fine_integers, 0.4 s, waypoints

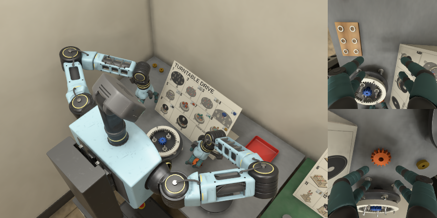R 349 -82 51, -16 35 -92, -91 -42 0, 55, tips 19 -35 131, 19 36 131, -19 36 131, -19 -36 131. L 371 244 148, 0 -1 -100, 100 0 0, 78, tips 19 47 131, 19 -47 131, -19 -47 131, -19 46 131. Base. Camera -205 -506 1310, 42 45 -79, 70 -71 -4
34899,-8165,5136,-24332,15610,4862,5525,1857,-3547,13061,1857,3599,13091,-1857,3557,13099,-1857,-3557,13100,37102,24366,14758,22187,22164,-169,7768,1859,4674,13120,1857,-4714,13093,-1857,-4717,13090,-1857,4633,13139,0,0,0

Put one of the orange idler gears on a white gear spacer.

34919,-8193,5137,-24340,15615,4876,5566,1857,-3564,13062,1857,3628,13093,-1857,3573,13099,-1857,-3575,13099,39254,30010,15103,22224,22225,-21,7735,1859,4656,13057,1857,-4706,13159,-1857,-4706,13157,-1857,4670,13136,9,3,-1
